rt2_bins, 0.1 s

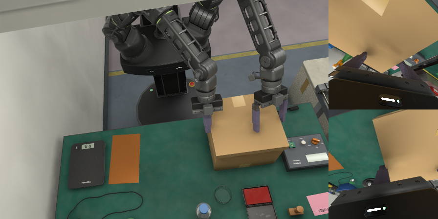R 565 133 1007, 42 -1 -91, 1 100 -1, 0. L 584 365 1024, 50 1 -87, -32 93 -18, 110. Camera 1010 29 1969, -50 -5 -86, 9 99 -12

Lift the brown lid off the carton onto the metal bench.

0 129 121 128 128 128 128 255 128 121 128 128 128 128 0
